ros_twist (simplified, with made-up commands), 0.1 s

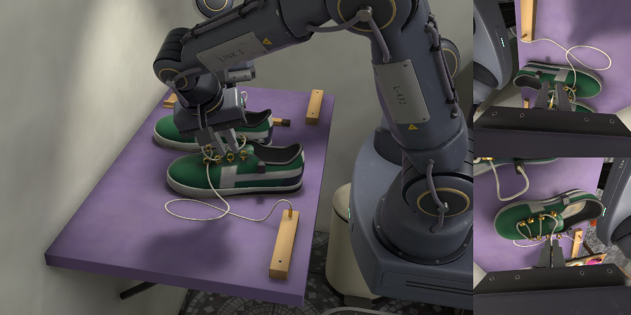R 418 27 149, -21 29 -93, -98 -4 21, 2. L 404 114 145, -19 -42 -89, 95 14 -27, 13. Base. Camera 210 913 645, 18 -82 -54, -98 -22 0

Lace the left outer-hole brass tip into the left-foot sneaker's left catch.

right_twist: {linear: {x: -0.027, y: 0.093, z: -0.078}, angular: {x: 0.12, y: 0.19, z: 0.30}}
right_gripper: {position: 0.000}
left_twist: {linear: {x: -0.006, y: -0.017, z: -0.046}, angular: {x: -0.04, y: 0.02, z: 0.02}}
left_gripper: {position: 0.013}
cmd_vel: {linear: {x: 0.000, y: 0.000}, angular: {z: 0.00}}
